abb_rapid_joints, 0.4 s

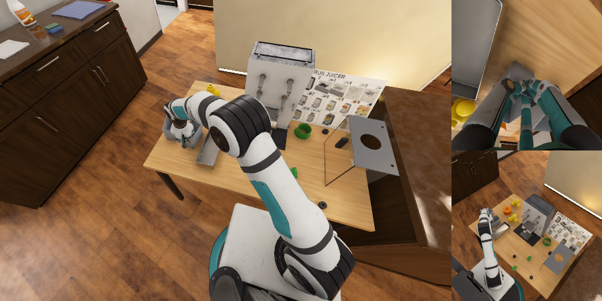R joints -56 49 78 -3 44 -8, 449 556 91, 12 11 -99, 41 90 15, 4, tips 0 -8 146, 8 -2 147, 5 7 148, -9 9 146, -12 -3 146. Torso joints 604. Base. Head 16 58. Camera 8 209 815, 51 14 -85, 28 -96 0
MoveAbsJ [-55.7,48.7,78.5,-2.8,43.8,-7.9], vmax, fine, tool0;
g_MoveTo 3.6;
Set_thumb [0.0,-7.9,145.9];
Set_index [8.0,-2.3,147.4];
Set_middle [4.8,7.1,148.4];
Set_ring [-8.8,9.5,146.3];
Set_little [-12.5,-3.1,145.8];
Set_torso [603.8];
Set_base [0.0,0.0,0.0];
Set_head [16.0,58.1];

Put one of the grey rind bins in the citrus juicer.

MoveAbsJ [-55.7,47.4,78.4,-2.8,45.0,-7.9], vmax, fine, tool0;
g_MoveTo 26.8;
Set_thumb [0.0,15.8,127.9];
Set_index [-24.5,8.2,117.1];
Set_middle [-15.7,-21.8,116.1];
Set_ring [12.5,-17.7,119.1];
Set_little [19.0,5.9,120.4];
Set_base [0.2,0.2,0.0];
